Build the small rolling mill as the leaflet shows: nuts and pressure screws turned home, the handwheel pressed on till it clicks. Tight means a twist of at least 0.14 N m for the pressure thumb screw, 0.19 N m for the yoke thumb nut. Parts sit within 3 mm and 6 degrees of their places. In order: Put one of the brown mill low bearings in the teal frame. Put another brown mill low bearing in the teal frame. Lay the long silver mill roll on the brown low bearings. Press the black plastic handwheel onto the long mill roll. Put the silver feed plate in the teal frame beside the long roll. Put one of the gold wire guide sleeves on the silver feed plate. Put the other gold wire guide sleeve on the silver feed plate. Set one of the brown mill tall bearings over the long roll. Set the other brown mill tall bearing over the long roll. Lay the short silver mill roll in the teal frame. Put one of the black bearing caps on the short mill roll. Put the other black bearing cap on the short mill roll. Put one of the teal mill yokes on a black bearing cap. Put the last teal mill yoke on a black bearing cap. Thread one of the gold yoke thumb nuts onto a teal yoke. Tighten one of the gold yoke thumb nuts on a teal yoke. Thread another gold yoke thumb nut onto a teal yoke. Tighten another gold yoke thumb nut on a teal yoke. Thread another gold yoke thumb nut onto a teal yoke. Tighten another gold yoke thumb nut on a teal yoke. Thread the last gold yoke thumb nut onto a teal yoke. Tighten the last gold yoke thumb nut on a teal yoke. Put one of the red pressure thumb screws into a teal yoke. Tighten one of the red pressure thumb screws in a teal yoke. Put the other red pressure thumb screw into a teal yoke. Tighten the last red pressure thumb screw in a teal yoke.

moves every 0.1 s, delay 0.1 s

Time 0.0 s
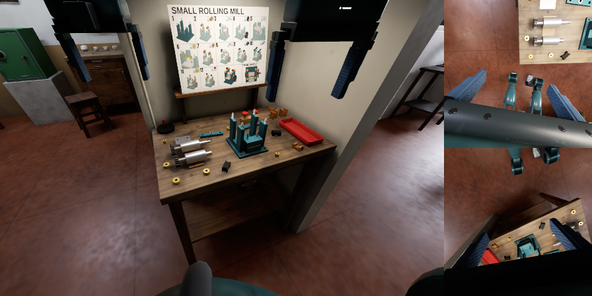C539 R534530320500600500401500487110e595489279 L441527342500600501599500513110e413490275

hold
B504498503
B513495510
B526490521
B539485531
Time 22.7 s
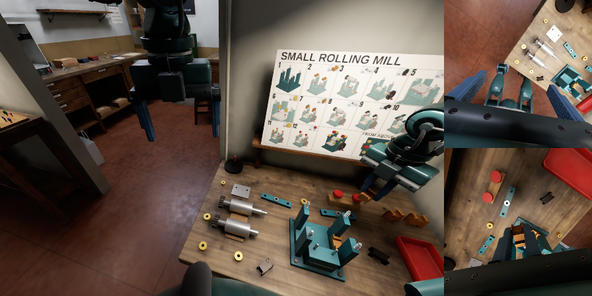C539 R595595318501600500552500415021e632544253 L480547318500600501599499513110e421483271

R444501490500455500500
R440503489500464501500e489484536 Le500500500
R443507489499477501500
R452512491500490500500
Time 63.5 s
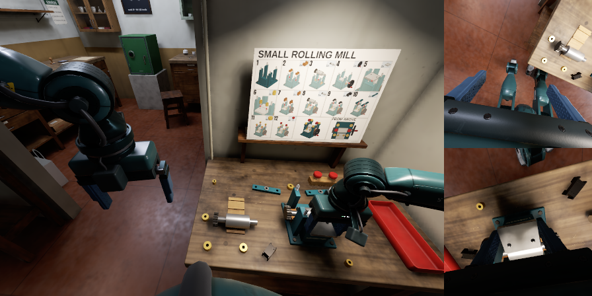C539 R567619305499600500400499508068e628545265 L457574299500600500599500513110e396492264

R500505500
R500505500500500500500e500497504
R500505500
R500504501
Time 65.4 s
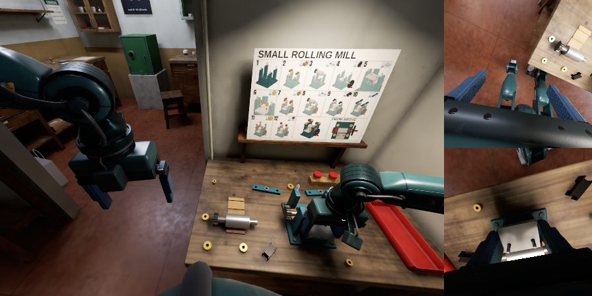C539 R567622305500600500400500508078e628545267 L457574299500600500599499513110e396492264

R500499500
R500491500
R501481499
R511476492
R523478483500500500460
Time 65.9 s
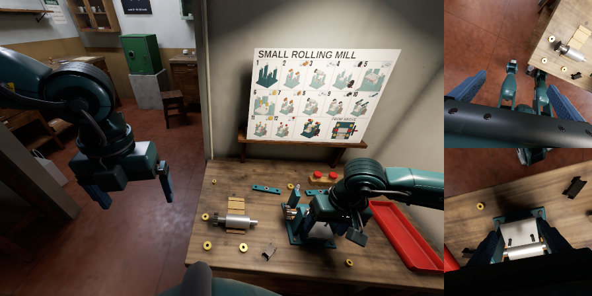C539 R568617305500600500400500508078e629544265 L457574299500600500599499513110e396492264

R534493476500500500460
R538510473500500500463
R533524476
R522529484
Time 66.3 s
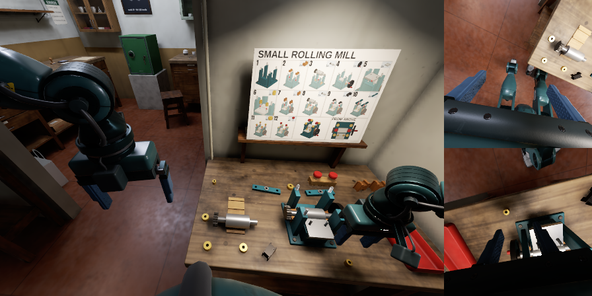C539 R582616295500600501400499508049e632545244 L457574299501600500599499513110e396492264

R512527492
R505520497
R501511499
R500504500
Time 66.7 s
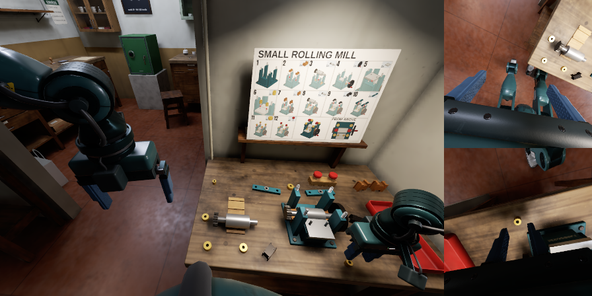C539 R586626292500600500400500508035e633544238 L457574299501600500599499513110e396492264

hold
hold
R500510500
R501520500
R501523500
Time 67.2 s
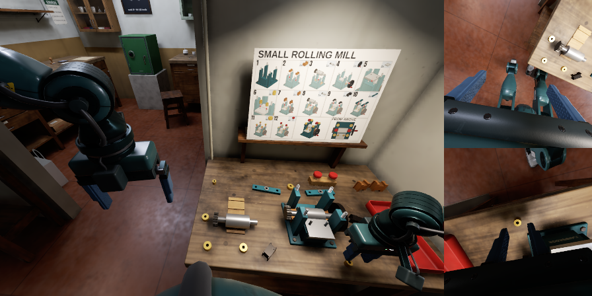C539 R586628292500600500400500508035e633544240 L457574299500600500599499513110e397492264

R501521500
R500515500
R500510500
R499506500
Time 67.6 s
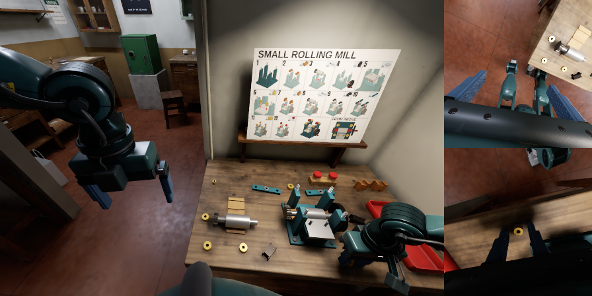C539 R587637292500600500400500508035e632545245 L457574299500600500599500513110e396492264

R500504500500500500466
hold
hold
hold
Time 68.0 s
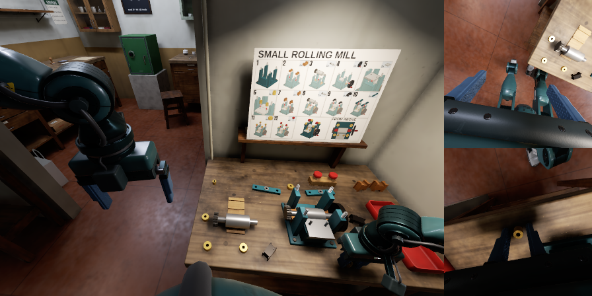C539 R586639292500600500400500508025e632545246 L457574299500600500599500513110e396492264

hold
hold
R500498500
R500489500
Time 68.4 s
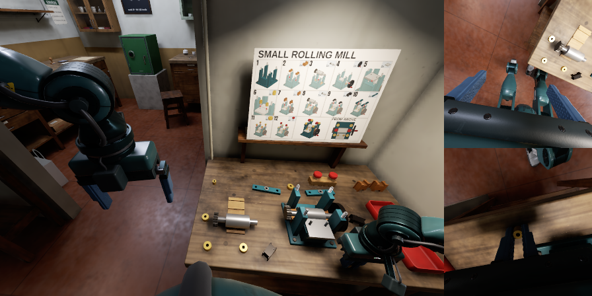C539 R586638292500600500400500508015e632545246 L457574299500600500599499513110e396492264

R499477501500503500500e500501485
R497464502500514500500e499503482
R494455505500526500500e500503485
R488455509500535500500e500502499
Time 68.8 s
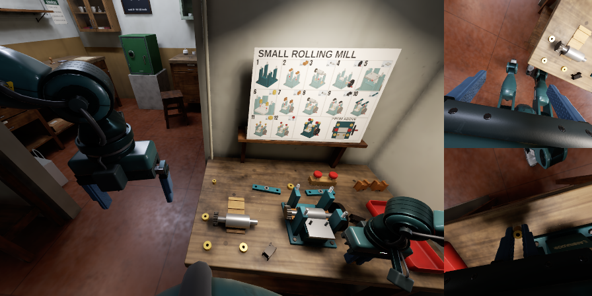C539 R586629292500600500401500516015e633545241 L457574299500600500599500513110e396492264

R483460513499540500500
R477469518499542500500
R473477522500541500500
R468484526500541500500
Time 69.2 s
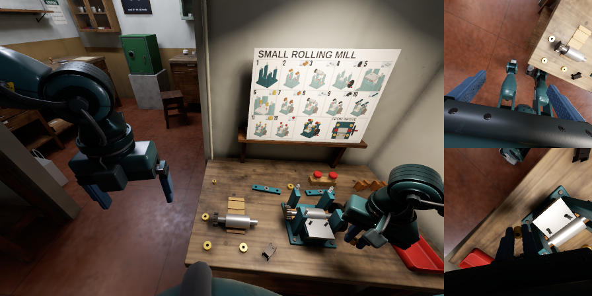C539 R579613297500600500424500565015e632545246 L457574299500600500599500513110e396492264

R465489528500540500500
R467498527500533500500
R474507521501524500500e485494539
R485513512501514501500
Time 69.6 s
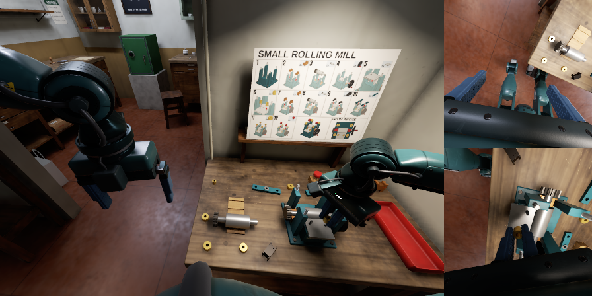C539 R566608308501600499469501595015e628543268 L457574299500600500599500513110e397492264

R495514504
R500510500
R501504500500500500500
R500500500
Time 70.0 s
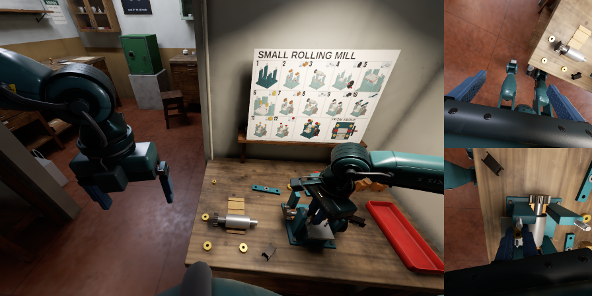C539 R562614311500600500481500598015e625543274 L457574299500600500599500513110e396492264

hold
hold
R501500500
R501501500
R500504500
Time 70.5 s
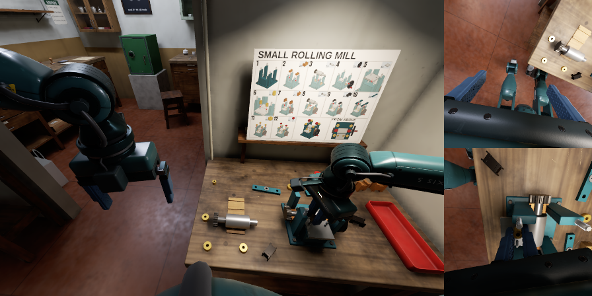C539 R562614311500600500481500598015e625543274 L457574299500600500599500513110e397492264

R500506500
R500506500
R500505500
R500506500
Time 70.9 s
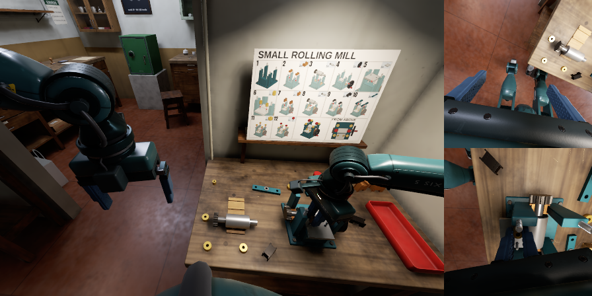C539 R562616311500600500481500598015e625543274 L457574299500600500599499513110e396492264

R500506500
R500506500
R500506500
R500506500
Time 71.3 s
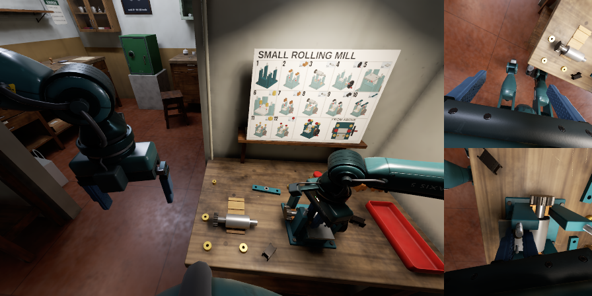C539 R562619311500600500481500598015e625544274 L457574299500600500599499513110e396492264

R500506500
R500505500
R500503500
hold
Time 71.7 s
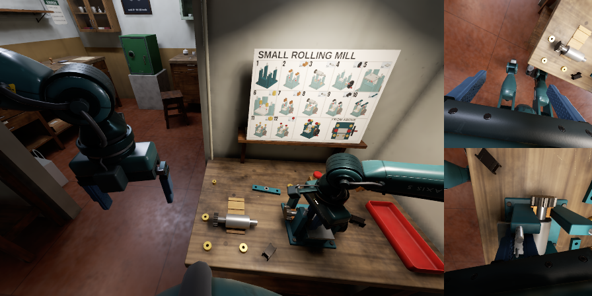C539 R562621311500600500481500598015e625545275 L457574299500600500599499513110e397492264

hold
R500500500
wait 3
R500500500500500500510
hold
hold
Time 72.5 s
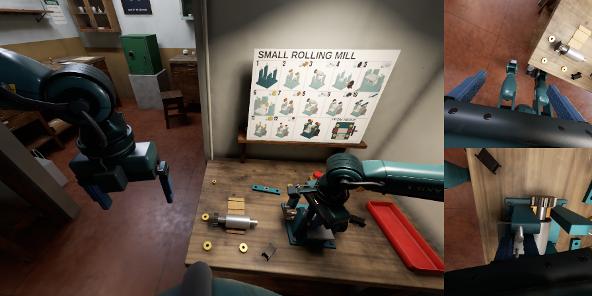C539 R562621311500600500481500598021e625545275 L457574299500600500599500513110e397492264

hold
R500497500
R500486500
R499472501
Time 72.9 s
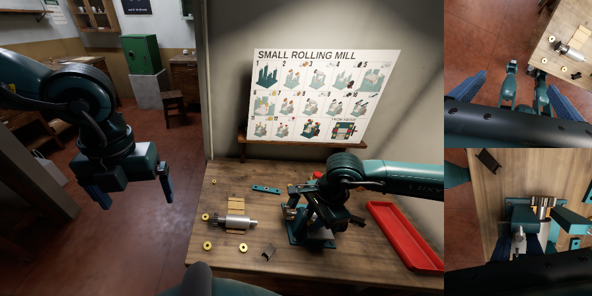C539 R562620311500600500481500598025e625544275 L457574299500600500599500513110e396492264

R495457504
R487451509500498500509
R472458519500494500500
R460471529500489500500e471483546
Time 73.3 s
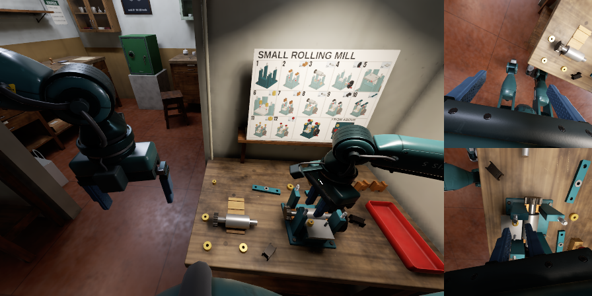C539 R559602314500600500480500598031e624541275 L457574299500600500599500513110e396492264

R452484535499482500500
R450494536500476499500
R450500536500472500500
R450503536500469500500
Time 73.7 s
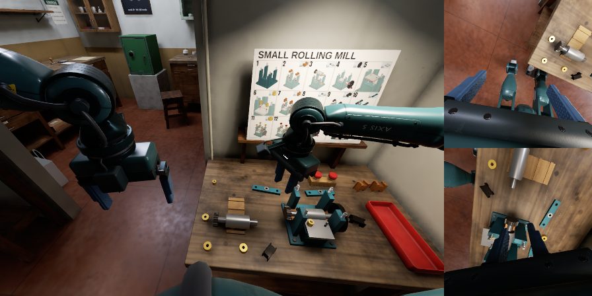C539 R539596328501600500453501588034e609536295 L457574299500600500599500513110e397492264

R450506536500467501500
R450508536501467501500
R451510537501468501500e447504525
R451512537501468500500
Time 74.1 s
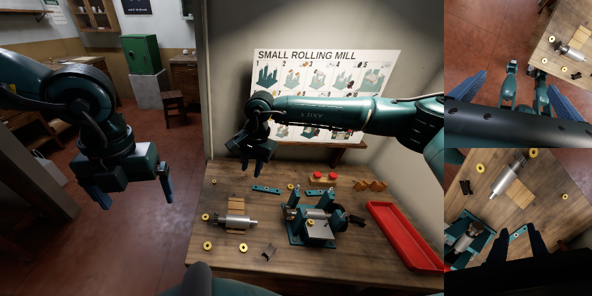C539 R518599343500600499418501558034e588537310 L457574299500600500599500513110e397492264

R452517536501470500500
R454525534501472500500
R460535530501477501500
R468541525501483501500
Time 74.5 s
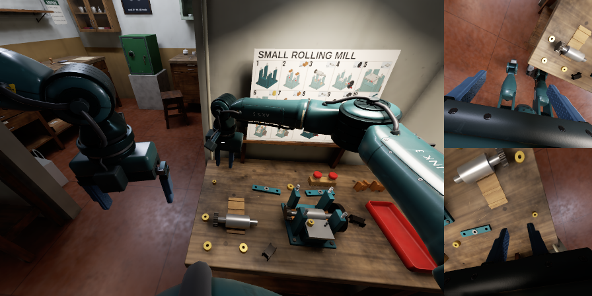C539 R498607357501600499402501519034e564541318 L457574299500600500599500513110e397492264

R479544518501490500500
R488541510
R496532505
R500521502
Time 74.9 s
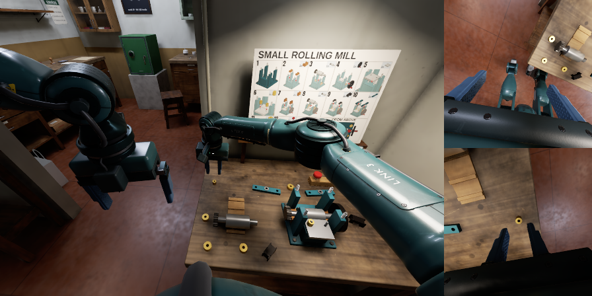C539 R489624363501600499400501507034e547551317 L457574299500600500599500513110e397492264

R501511501
hold
hold
R501510501
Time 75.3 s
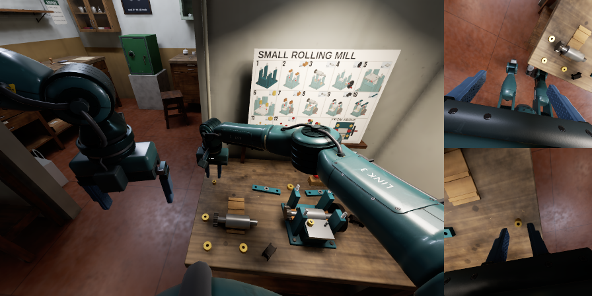C539 R490628363501600500400501507034e545554317 L457574299500600500599500513110e397492264

R501520502
R500525502
R500521502
R500516501
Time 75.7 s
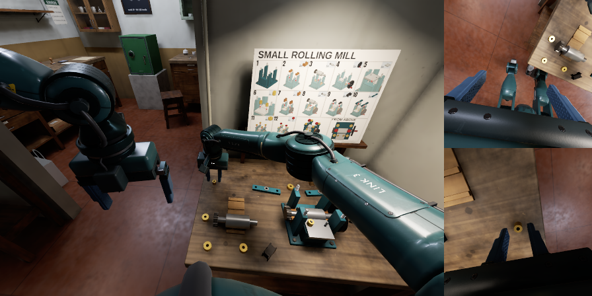C539 R490635364501600500400501507034e543558316 L457574299500600500599499513110e397492264

R500510500
R500506500
R500503500500500500466
R500502500
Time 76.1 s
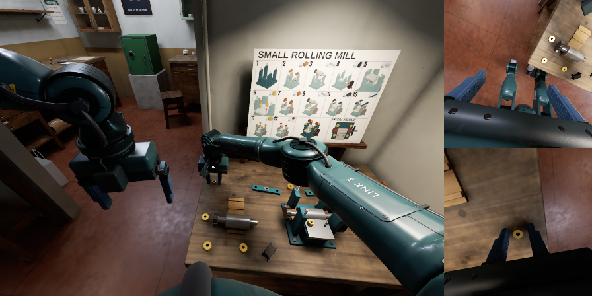C539 R490639364501600500400501507032e541561315 L457574299500600500599499513110e396492264

hold
R500500500
hold
hold
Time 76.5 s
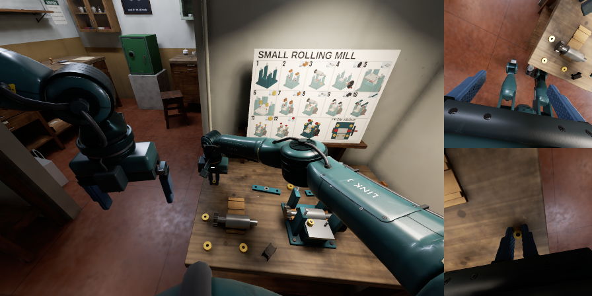C539 R490640364501600500400501507014e541561315 L457574299500600500599499513110e397492264

R500498500
R500488500
R501475500500502500500
R507460496500508500500
R513450491500514500500
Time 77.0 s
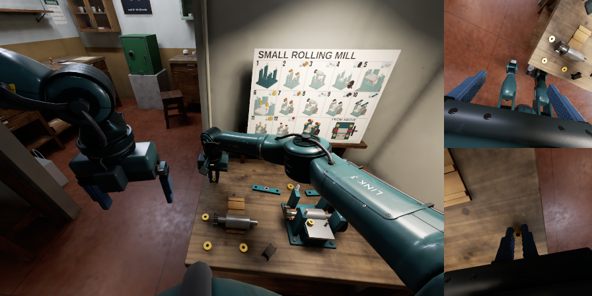C539 R490635364501600500400501508014e543559316 L457574299500600500599499513110e397492264

R524450485500519500500
R533458479499522500500
R540466474499525500500
R543473471499527500500
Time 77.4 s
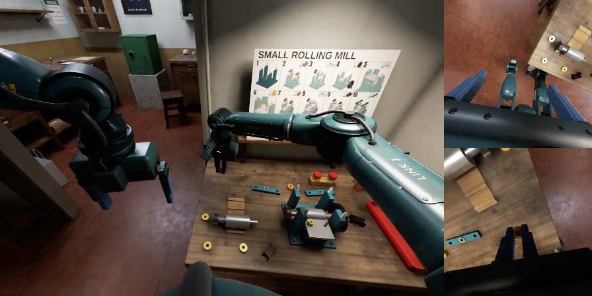C539 R499615359500600501406500533014e561546318 L457574299501600500599499513110e397492264

R546478469499529500500e554481486
R548482468499531500500
R548485469499531500500
R549486468499532500500
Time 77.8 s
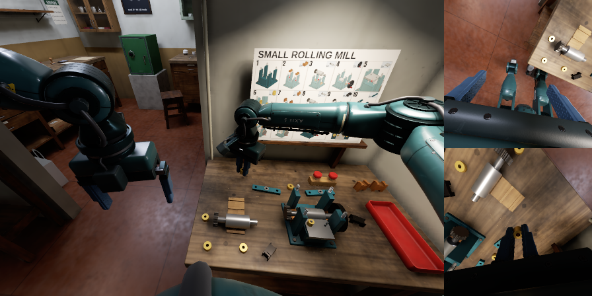C539 R518605346500600501426499568014e584539313 L457574299501600500599499513110e396492264

R550487468499532500500
R549488468499532500500
R549491468499531500500
R550493468499530499500
